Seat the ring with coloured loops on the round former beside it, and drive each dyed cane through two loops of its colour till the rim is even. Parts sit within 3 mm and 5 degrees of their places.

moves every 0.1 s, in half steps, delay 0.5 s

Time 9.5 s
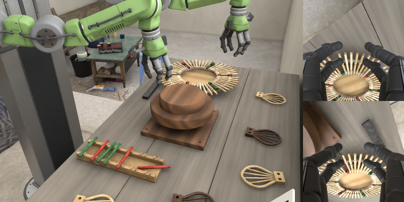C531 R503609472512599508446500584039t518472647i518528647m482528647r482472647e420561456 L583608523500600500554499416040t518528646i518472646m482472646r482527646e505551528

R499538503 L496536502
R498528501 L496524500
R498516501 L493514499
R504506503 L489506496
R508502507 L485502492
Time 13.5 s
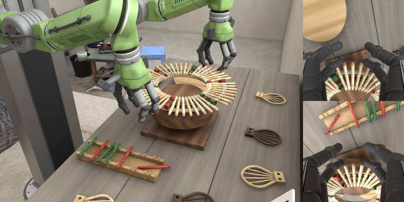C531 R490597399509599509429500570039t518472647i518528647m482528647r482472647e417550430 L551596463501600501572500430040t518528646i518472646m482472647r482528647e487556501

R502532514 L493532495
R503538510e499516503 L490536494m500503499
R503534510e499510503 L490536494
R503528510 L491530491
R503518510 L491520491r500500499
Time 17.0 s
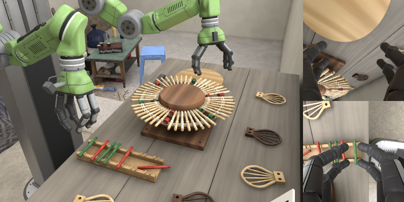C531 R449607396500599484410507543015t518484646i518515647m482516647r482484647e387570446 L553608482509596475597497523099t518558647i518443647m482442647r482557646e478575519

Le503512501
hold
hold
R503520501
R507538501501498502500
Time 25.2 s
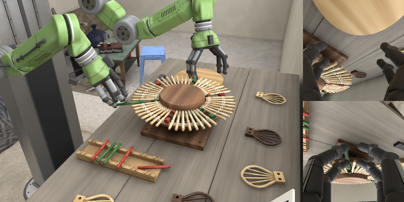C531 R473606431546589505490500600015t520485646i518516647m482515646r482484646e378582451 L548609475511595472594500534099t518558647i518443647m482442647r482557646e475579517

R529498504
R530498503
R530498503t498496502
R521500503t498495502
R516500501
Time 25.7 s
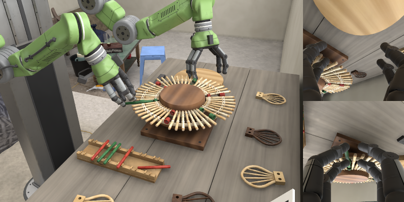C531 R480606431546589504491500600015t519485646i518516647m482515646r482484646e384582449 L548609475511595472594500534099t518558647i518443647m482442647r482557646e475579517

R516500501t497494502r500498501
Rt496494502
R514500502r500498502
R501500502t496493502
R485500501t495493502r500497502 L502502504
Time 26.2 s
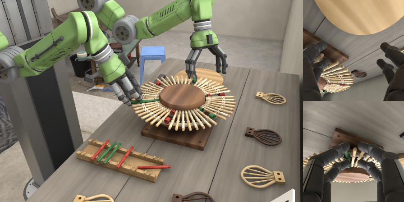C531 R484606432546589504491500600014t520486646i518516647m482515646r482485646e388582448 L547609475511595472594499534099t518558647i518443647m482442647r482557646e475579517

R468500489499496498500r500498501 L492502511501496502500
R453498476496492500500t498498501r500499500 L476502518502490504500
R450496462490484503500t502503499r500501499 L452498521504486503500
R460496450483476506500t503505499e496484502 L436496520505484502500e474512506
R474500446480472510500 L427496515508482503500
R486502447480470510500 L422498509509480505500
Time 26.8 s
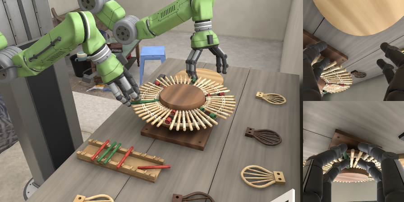C531 R481606431547588504490500599021t515479648i518516647m482515646r482483648e384582449 L547610476510595472594500535099t518558647i518443647m482442647r482557646e474580518

R493502448482470509500 L422500500510482506500
R494504452483470511500 L423498493508484507500
R497504453483470511500 L422498486508486507500
R498502454482468509500 L423498479507486505500
R500502453483468511500 L435500476504488505500
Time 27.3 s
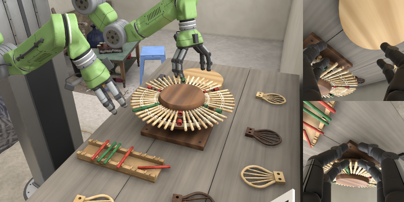C531 R472606418541591501468513594017t518484647i518516647m482515646r482484647e383579449 L531609481512597479587500550099t518558647i518443647m482442647r482557646e461584521

R501504455483470511500 L449500478502492504500
R502506454485470510500 L467500483501494502500
R504508454486468511500 L480500490
R506510453486468511500 L497500508498502501500
R508512452487470511500 L509498527498504501500
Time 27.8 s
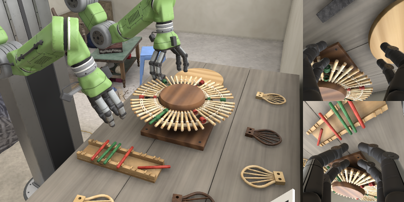C531 R471607405532595498440522577016t518484647i518516647m482515646r482484647e390576444 L511609477510599487579500562099t518558647i518443647m482443647r482557646e449585523

R508516456488474508500 L498494541
R509518463490478507500 L483490544500502500500
R506518475492482506500 L485492529
R502516486495488504500
R502510495496494502500
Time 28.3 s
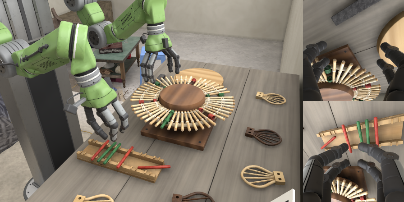C531 R472610391523597494418523553016t518484647i518516647m482515646r482484647e398573438 L507609477510599487578501563099t518558647i518443647m482442647r482557646e447585524

hold
L498500501
R498498501
hold
hold
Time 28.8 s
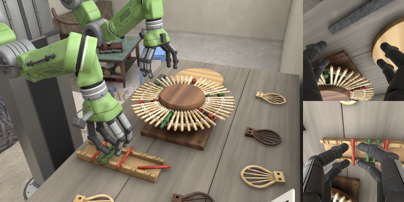C531 R474615385519598492410521539016t518484647i518516647m482515646r482484647e402572434 L505607483509599487578501562099t518558647i518443647m482442647r482557646e443584527

L499500503
hold
L501500502
hold
hold
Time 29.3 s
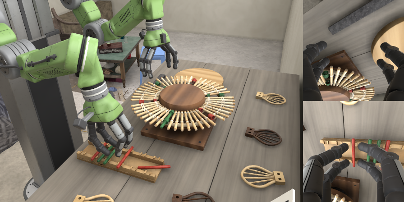C531 R474615385519598491410521539016t518484647i518516647m482515646r482484647e402572434 L505607483509599487578501562099t518558647i518443647m482442647r482557646e443584527

hold
R503516501500502500500
R507534501
R509540500502502499500
R505540497
R504530498
R502516499
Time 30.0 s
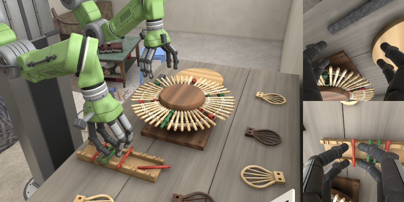C531 R474615384519598491410521539016t518484647i518516647m482515646r482484647e402573434 L505608483509599487578501562099t518558647i518443647m482442647r482557646e443584527

R500506500
Rm500501501
hold
Rt501504500i500497500m500499501r500503500
Rt501506500i500495500m500495500r500505500
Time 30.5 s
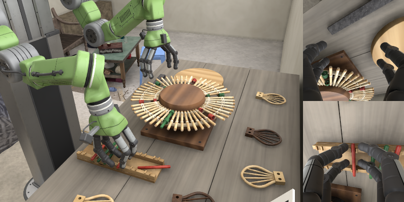C531 R476625384519598492411521540016t518484647i518516647m482515646r482484647e403575434 L505608483509599487578501562099t518558647i518443647m482442647r482557646e443584527

Rt500506500i500495500m500495500r500505500
Rt500506500i500495500m500494500r500506500
Rt500506500i500494500m500495500r500506500
Rt500501499i500499499m500499499r500503499
Rt500506497i500492496m500493497r500506497
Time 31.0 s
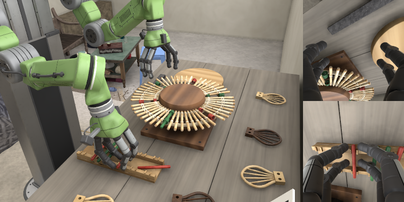C531 R476626384519598492411521540012t518486647i518514647m482515647r482485647e403575434 L505608483509599487578501562099t518558647i518443647m482442647r482557646e443584527

Rt500510495i500486493m500487494r500512494
R499496503t500513494i500482492m500482492r500515493 L499498503
R497488504m500483492r500515493 L507498505500502500500
R493478508 L516498510499504498500
R488468517500504500500e496500502 L527498514499504498500e510492497
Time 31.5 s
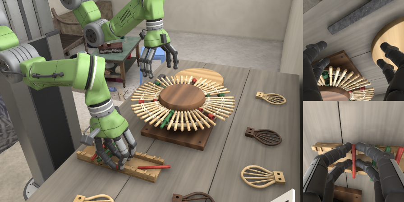C531 R476626384519598492411521540005t519491648i518511648m482511648r482490648e403575434 L505608483509599487578501562099t518558647i518443647m482442647r482557646e443584527

R484460526503510501500e497504504 L535498517499506498500e514488498
R481460534505520502500e497504504 L542498518496508497500e520488495
R480466541508528503500e498506505 L548498517496508495500e524490495
R481472543509532505500e498506505 L551498513496508495500e528490493
R482480542509534505500 L551500509496510495500
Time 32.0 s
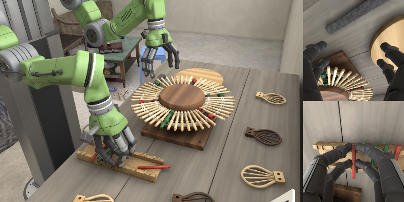C531 R476623384519598492411521540002t519492647i518510647m482510647r482491646e402575435 L507608484510599487579501561099t518558647i518443647m482442647r482557646e444584527

R483484539507534505500 L552498506496510495500
R483486539507534505500 L551498504496510495500
R486486540507532505500 L551498500496510495500
R486488540507532505500 L552500497496510495500
R486490540507532505500 L550500494494510496500
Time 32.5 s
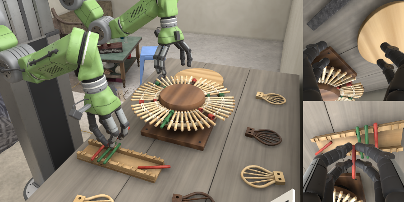C531 R471614394516598493421517558002t519492647i518510647m482510647r482491646e400577438 L519608488510598483583501555099t518558647i518443647m482442647r482557646e450581526

R486492540507534505500 L548500490494512496500
R488492539506534504500 L548500484496512495500
R487492542506532504500 L546500480496512497500
R486494545505532506500 L538500473496510497500
R487496546505532506500 L528502466496510497500
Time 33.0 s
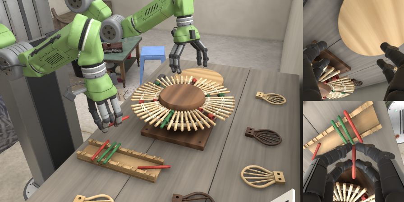C531 R467610405510599495442510581002t519492647i518510647m482510647r482491646e398576441 L534608488511597478589500546099t518558647i518443647m482442647r482557646e461579523

R490496545504528505500 L510502466
R493496541503524505500 L495500467
R493498532502518504500 L488500475499500498500
R495498522503512501500 L490498485
R495500513
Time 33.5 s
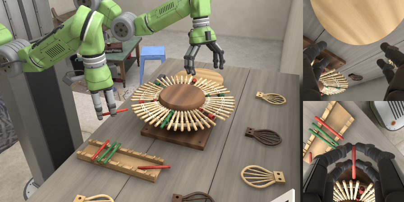C531 R463608417504600498474503596002t519492647i518510647m482510647r482491646e394575445 L548609481510596472594501535099t518558647i518443647m482442647r482557646e474576520

hold
R500498500
hold
R500498500t500513494i500480491m500482491r500517492
R511498499500496500500t500515493i500478489m500479489r500520490
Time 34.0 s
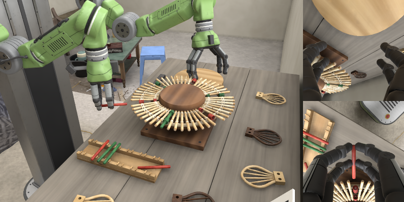C531 R462607426500600500491500600002t519492647i518510647m482510647r482491646e393573446 L548609475510595472594500533099t518558647i518443647m482442647r482557646e474576517

R526498499498494501500e524486495 Le502502499
R534500501e532484493
R535500503e532490493
R529500504e528492493
R523498502e522492496
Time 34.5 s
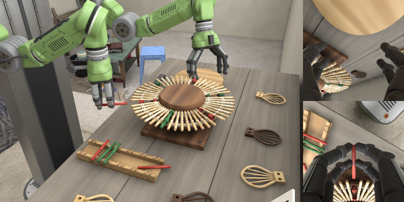C531 R462607426500600500491500600002t519492647i518510647m482509646r482491646e393573446 L548609475510595472594500533099t518558647i518443647m482442647r482557646e474576518

R519498502e519492498 Le500500500
R517498503e521494497
R517498503e516494497 Le502502499
R517498503e516494497
Re512498497
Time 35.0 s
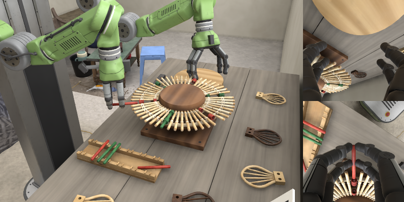C531 R471608427499600499489500599002t519492647i518510647m482509646r482491646e401570445 L548609475510595472594500533099t518558647i518443647m482442647r482557646e474576518

hold
R505498502 L500500500
hold
Rt500511495i500483492m500484493r500515493
R503498501t500504498i500494498m500494498r500505498
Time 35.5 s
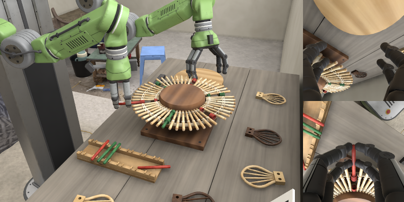C531 R476608427500600499489501599002t519492647i518510647m482509646r482491646e405568444 L548609475510595472594500533099t518558647i518443647m482442647r482557646e474577517

R498498501t500499500i500501500m500501500r500499500
R496498500501500493500t500499500i500501500m500501500r500499500e483504502
R491496500503500483500t500498500i500502500m500502500r500498500e465514506
R485494501503500474500t500498500i500502500m500502500r500498500e451532508 Le502502499
R479494499504500467500t500494500i500505500m500505500r500494500
R474496501504500462500i500504500r500496500
R473498504504500462500i500502500m500503500r500497500
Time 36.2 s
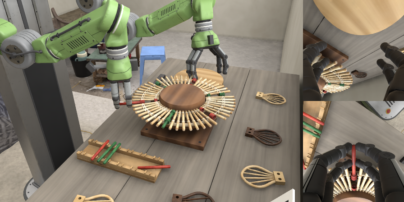C531 R476607427501600500489501599005t519490647i518512647m482511647r482490646e403569444 L548609475510595472594500534099t518558647i518443647m482442647r482557646e474577517

R473498513503500465500
R476496520504502467500
R490496516503502479500
R504498509
R513500505
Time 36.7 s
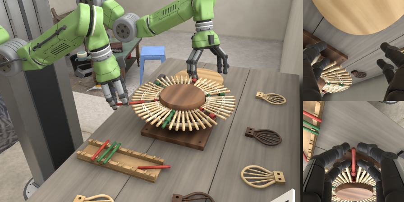C531 R472606427529596503489500599016t519484647i518516647m482515647r482485647e385579448 L548609475510595471594500533099t518558647i518443647m482442647r482557646e474577518

R516500501
R518500500
R522498500t499500500
R528496502
R530498503t498499500
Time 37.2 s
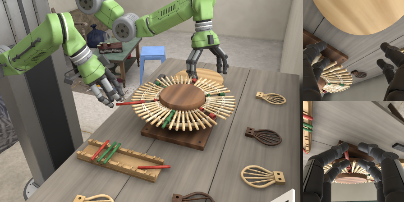C531 R470606431546588504490500599016t519484647i518516647m482516647r482485647e376582452 L548609475510595471594500534099t518558647i518443647m482442647r482557646e474577517

R530500503
R530500503t498498500
R529498504
R529498506t498497501
R531498505
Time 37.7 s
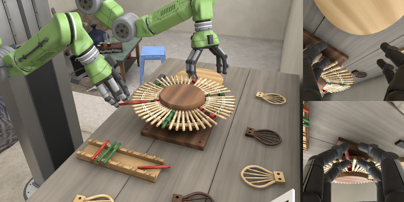C531 R475606431546589504490500600015t520485646i518516647m482516647r482484647e381582450 L548609474510595472594500533099t518558647i518443647m482442647r482557646e474577517

R530498503t498497502
R521500503t498497502
Rr500498501
Rt497495503
Rr500498501
